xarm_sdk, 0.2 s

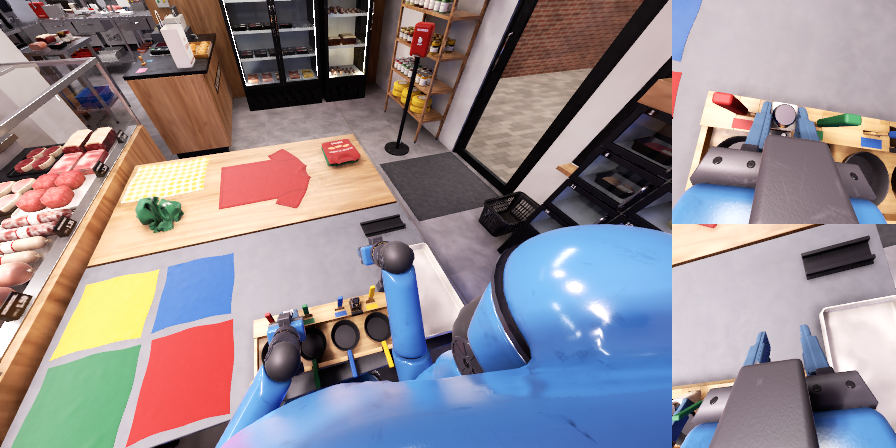R 438 -270 207, 61 -8 -79, -14 -99 0, 43. L 368 27 92, 66 -10 -74, -14 -99 0, 33. Base. Camera 102 -28 820, 60 -23 -77, -36 -93 0
right.set_servo_cartesian([437.6, -270.3, 206.5, 179.9, -38.0, -7.7])
right.set_gripper_position(391)
left.set_servo_cartesian([368.5, 27.2, 91.7, 179.9, -41.9, -8.1])
left.set_gripper_position(303)
base.move(0.0, 0.0, 0.0)

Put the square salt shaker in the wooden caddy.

right.set_servo_cartesian([437.6, -270.4, 206.5, 179.9, -38.0, -7.7])
left.set_servo_cartesian([368.5, 27.2, 87.4, 179.9, -42.0, -8.1])
left.set_gripper_position(0)
base.move(0.1, -0.1, 0.0)
